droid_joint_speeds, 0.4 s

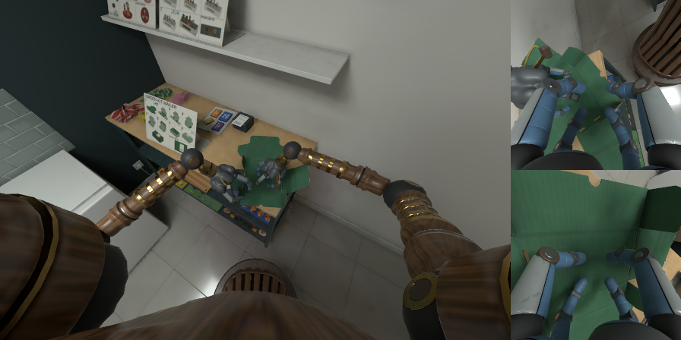R joints 41 58 -101 97 70 -64 10, 617 1 32, -1 41 -91, 69 67 29, 59, tips 0 -39 178, 39 0 179, 0 40 179, -40 0 179. L joints 80 46 -105 125 72 -76 46, 487 101 138, 1 -62 -78, -100 -1 -1, 60, tips 0 40 179, 39 0 179, 0 -39 179, -39 0 178. Torso joints 505. Base. Head 5 55. Camera 105 7 859, 57 5 -82, 9 -100 0

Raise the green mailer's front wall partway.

[0.00, 0.00, 0.00, 0.00, 0.00, 0.00, 0.00, 0.64, 0.000, 0.000, 0.000, 0.000, 0.000, 0.000, 0.000, 0.000, 0.000, -0.002, 0.000, -0.002, 0.57, -0.17, -0.35, -0.09, 0.51, 0.27, -0.63, 0.69, 0.000, 0.000, 0.000, 0.000, 0.000, 0.000, 0.000, 0.000, 0.000, 0.000, 0.000, 0.000, 0.000, 0.000, 0.000, 0.000, 0.00, 0.00]
